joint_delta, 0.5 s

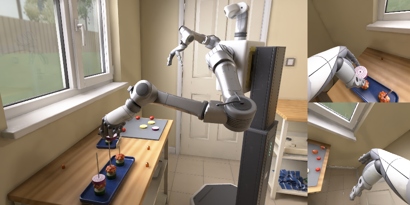R joints 91 50 -58 111 -111 96 -104, 560 -58 429, 0 0 -100, 100 0 0, 104, tips 9 -10 133, 25 112 135, 7 113 135, -11 113 131. L joints -44 45 45 118 37 -64 77, 240 777 207, 42 -6 -91, -13 -99 1, 28, tips 13 -17 134, 16 -75 135, 7 -48 70, -11 -45 62. Torso joints 786. Base. Camera -397 1192 536, 67 -70 -26, -73 -69 -1

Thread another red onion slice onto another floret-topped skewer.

R500500500500500500500500 L522499478474482512497485t498494499i501506499m500500500r500499500 B500500500
